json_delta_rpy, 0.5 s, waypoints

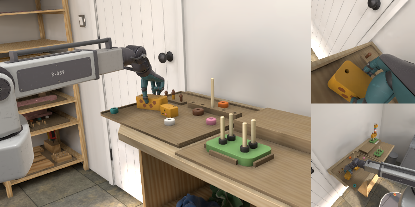R 655 343 51, 0 0 -100, 84 54 0, 52, tips 16 13 122, 24 81 123, 6 80 123, -8 31 75, -17 31 66. Base. Camera 102 -1016 447, 37 89 -27, 91 -40 -6

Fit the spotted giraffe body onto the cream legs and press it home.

{"arm": {"position": {"x": 1.3, "y": -37.8, "z": 57.5}, "rotation": {"roll": 0.0, "pitch": -0.1, "yaw": -1.0}, "grip": 0.40, "thumb": {"thumb_x": 3.1, "thumb_y": 38.1, "thumb_z": -11.8}, "index": {"index_x": -1.1, "index_y": -17.6, "index_z": -2.0}, "middle": {"middle_x": -0.6, "middle_y": -20.1, "middle_z": -6.0}, "ring": {"ring_x": 0.1, "ring_y": -1.7, "ring_z": -6.2}, "little": {"little_x": 1.6, "little_y": -1.2, "little_z": -6.8}}, "base": {"forward": -0.1, "left": -0.1, "turn_left": 0.0}}
